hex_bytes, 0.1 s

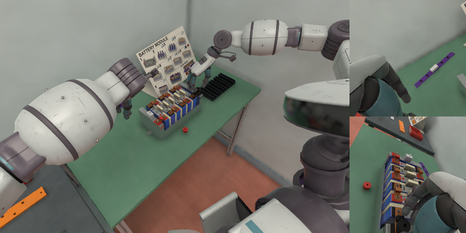R 113 684 815, 0 100 1, -94 0 -35, 32, tips 22 32 153, 33 84 154, 9 84 154. L -204 542 503, 0 100 1, 77 0 -64, 11, tips 22 -36 153, 23 -81 155, 9 -54 93. Base. Camera 850, -1 75 66, 100 2 0

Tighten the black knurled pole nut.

8058057F9812808581BBA800800800800800800800800800800800800800800800E75800800800800800800800800800800800800
